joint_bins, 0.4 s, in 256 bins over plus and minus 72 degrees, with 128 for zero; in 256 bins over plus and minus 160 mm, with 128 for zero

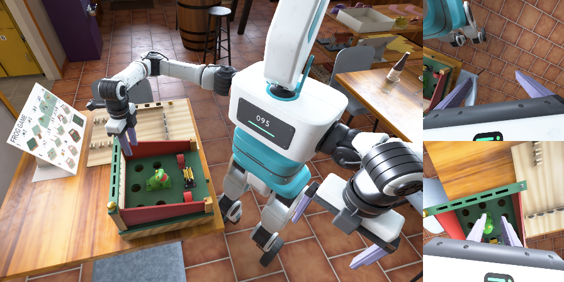R joints 91 68 -77 105 -86 103 93, 429 -364 269, 1 0 -100, -83 -56 0, 42. L joints -6 125 36 116 -47 96 -139, 319 304 419, 0 0 -100, 0 100 0, 128. Torso joints 386. Base. Camera 647 256 939, -50 -47 -73, -70 71 2

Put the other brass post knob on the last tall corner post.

121 160 129 146 130 122 86 90 128 128 128 128 128 128 128 255 128 128 128 128
